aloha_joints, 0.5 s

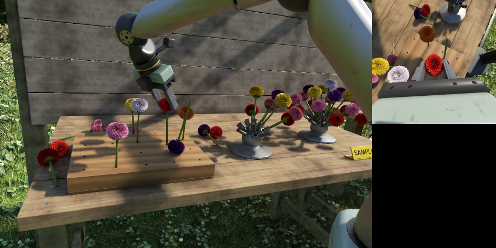R joints -10 36 -2 76 -30 82 113, 610 -27 185, -11 -53 -84, -99 15 4, 43. Torso joints 422. Base. Camera 205 537 349, 49 -82 -30, -84 -53 8
[-0.173, 0.627, -0.036, 1.320, -0.516, 1.434, 1.981, 0.39, 0.422, 0.000, 0.000, 0.000]

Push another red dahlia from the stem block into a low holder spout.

[-0.148, 0.485, -0.006, 1.319, -0.506, 1.554, 1.929, 0.35, 0.422, 0.000, 0.000, 0.000]
